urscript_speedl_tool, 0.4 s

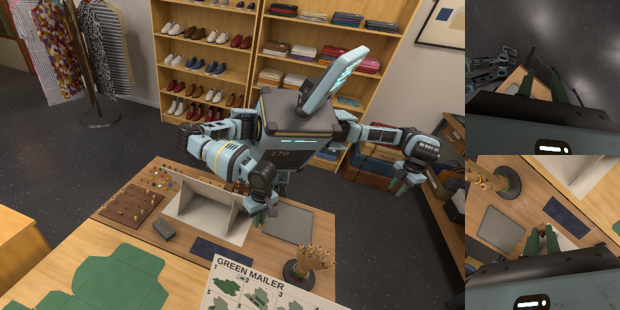R 157 655 488, 11 99 -7, -86 6 -50, 15. L 777 647 691, -1 100 -1, 22 -1 -98, 32. Base. Camera 1703, 6 60 80, 100 -10 0

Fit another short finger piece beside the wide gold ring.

speedl(in_tool([0.000, 0.000, 0.000, 0.00, 0.00, 0.00]), a=5) # right
rq_move(255) # right
speedl(in_tool([0.000, 0.000, 0.000, 0.00, 0.00, 0.00]), a=5) # left
rq_move(181) # left
set_base([-0.002, 0.114, 0.272])
